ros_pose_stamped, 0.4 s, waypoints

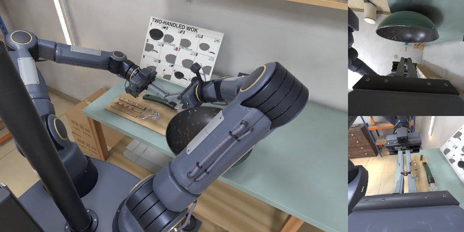R 447 -3 200, 0 87 -49, 100 0 0, 10. L 447 32 200, 0 -95 -31, 100 0 0, 8. Base. Camera -153 -374 746, 63 38 -67, 52 -85 0
right_pose: {position: {x: 0.4467, y: -0.0034, z: 0.2004}, orientation: {x: -0.611, y: -0.610, z: -0.357, w: 0.356}}
right_gripper: {position: 0.0104}
left_pose: {position: {x: 0.4465, y: 0.0320, z: 0.1999}, orientation: {x: 0.571, y: 0.573, z: -0.415, w: 0.417}}
left_gripper: {position: 0.0082}
base: {forward: 0.0000, left: 0.0000, turn_left: 0.000}

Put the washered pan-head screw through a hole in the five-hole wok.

right_pose: {position: {x: 0.4467, y: 0.0024, z: 0.1990}, orientation: {x: -0.611, y: -0.610, z: -0.357, w: 0.357}}
right_gripper: {position: 0.0081}
left_pose: {position: {x: 0.4463, y: 0.0320, z: 0.1999}, orientation: {x: 0.571, y: 0.573, z: -0.415, w: 0.417}}
left_gripper: {position: 0.0070}
base: {forward: 0.0000, left: 0.0001, turn_left: 0.000}
